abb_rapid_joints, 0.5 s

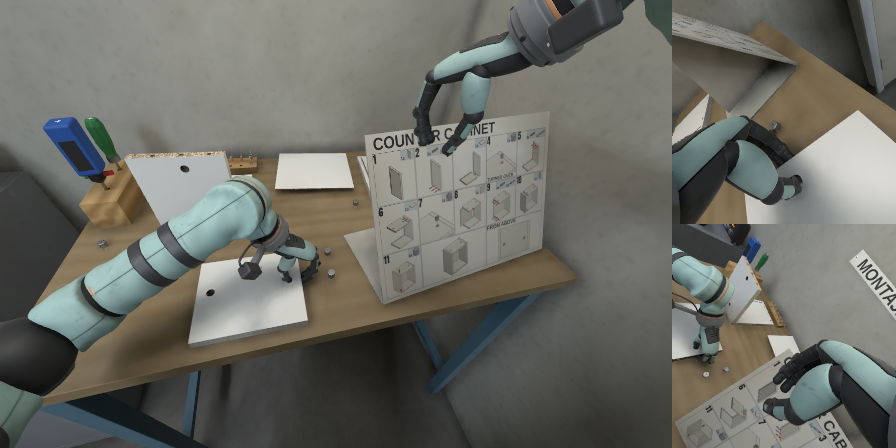R joints 95 84 -35 117 136 -110 72, 437 -218 305, 0 0 -100, 91 42 0, 18, tips 12 24 105, 18 55 105, 4 55 106. L joints 72 25 -46 93 100 -98 19, 485 -41 14, -2 14 -99, -16 98 14, 19, tips 11 -23 104, 17 -52 104, 3 -56 105. Torso joints 194. Base. Head -14 32. Camera 179 -23 439, 71 -20 -68, -24 -97 4
T_ROB_R: MoveAbsJ [94.8,84.5,-34.7,116.7,135.9,-109.8,71.7], vmax, fine, tool0;
T_ROB_R: g_MoveTo 17.8;
T_ROB_R: Set_thumb [12.5,24.2,104.5];
T_ROB_R: Set_index [17.8,54.6,105.4];
T_ROB_R: Set_middle [3.9,54.6,105.7];
T_ROB_L: MoveAbsJ [72.3,25.2,-46.3,92.8,100.3,-98.3,19.2], vmax, fine, tool0;
T_ROB_L: g_MoveTo 18.9;
T_ROB_L: Set_thumb [11.4,-22.5,103.9];
T_ROB_L: Set_index [16.6,-51.6,104.1];
T_ROB_L: Set_middle [3.2,-56.5,104.8];
Set_torso [194.2];
Set_base [0.0,0.0,0.0];
Set_head [-14.0,32.3];

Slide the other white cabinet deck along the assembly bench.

T_ROB_R: g_MoveTo 17.7;
T_ROB_R: Set_thumb [12.8,24.8,104.7];
T_ROB_R: Set_index [17.8,54.6,105.7];
T_ROB_R: Set_middle [3.9,54.7,105.8];
T_ROB_L: MoveAbsJ [72.9,25.4,-45.9,93.2,101.2,-99.3,20.1], vmax, fine, tool0;
T_ROB_L: g_MoveTo 21.6;
T_ROB_L: Set_thumb [11.5,-21.3,103.8];
T_ROB_L: Set_index [16.6,-52.4,104.1];
T_ROB_L: Set_middle [3.2,-59.6,105.4];
Set_base [0.0,-0.1,0.0];
